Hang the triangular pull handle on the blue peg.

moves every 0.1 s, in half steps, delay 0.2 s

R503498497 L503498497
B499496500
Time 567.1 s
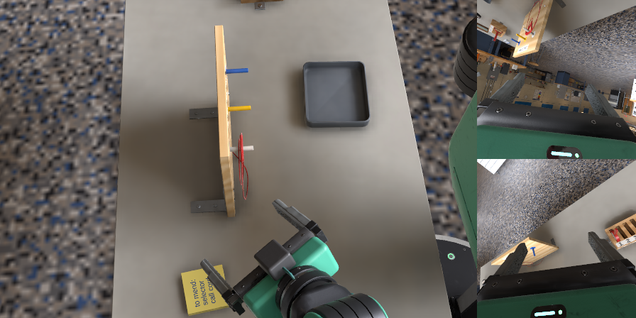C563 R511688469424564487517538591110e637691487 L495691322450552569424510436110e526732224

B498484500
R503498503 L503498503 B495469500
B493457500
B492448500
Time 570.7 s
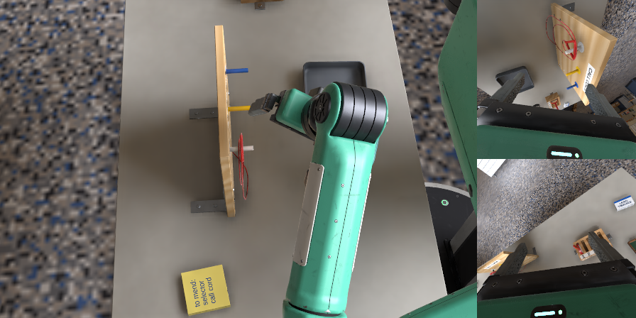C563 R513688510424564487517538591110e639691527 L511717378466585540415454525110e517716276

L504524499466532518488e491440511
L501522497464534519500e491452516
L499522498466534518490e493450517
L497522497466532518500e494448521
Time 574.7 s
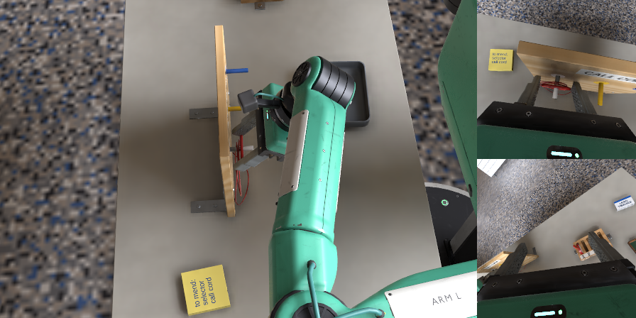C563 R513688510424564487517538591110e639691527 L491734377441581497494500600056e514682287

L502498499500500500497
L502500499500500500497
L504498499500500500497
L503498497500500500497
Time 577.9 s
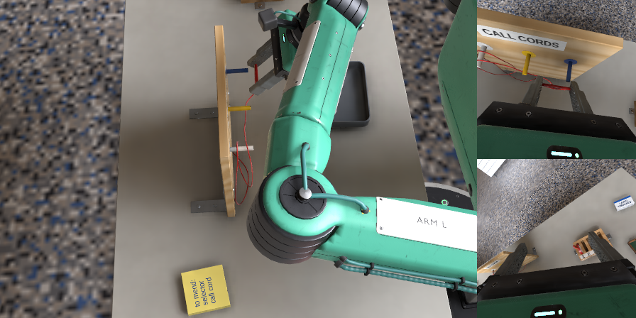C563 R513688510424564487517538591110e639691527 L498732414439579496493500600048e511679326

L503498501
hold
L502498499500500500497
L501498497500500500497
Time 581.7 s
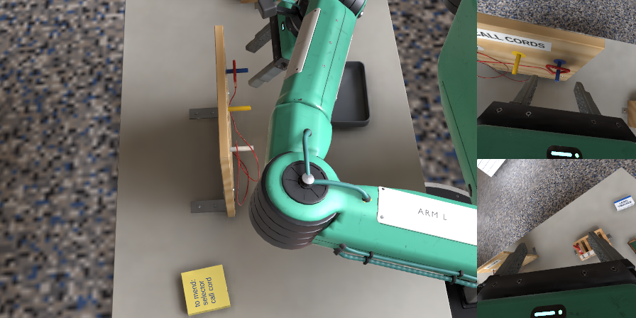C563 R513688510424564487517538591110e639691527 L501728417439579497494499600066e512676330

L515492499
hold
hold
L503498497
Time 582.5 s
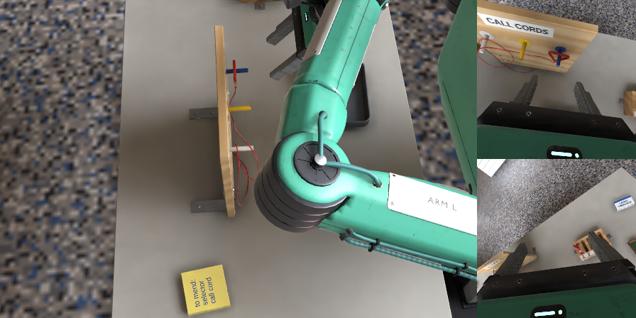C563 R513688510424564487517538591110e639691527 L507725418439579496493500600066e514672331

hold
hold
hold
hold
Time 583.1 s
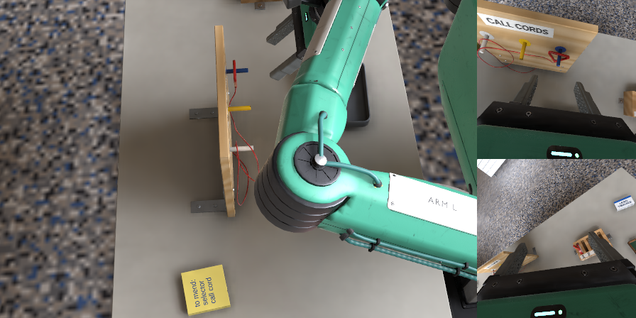C563 R513688510424564487517538591110e639691527 L507725418439579496493500600066e514672331

done
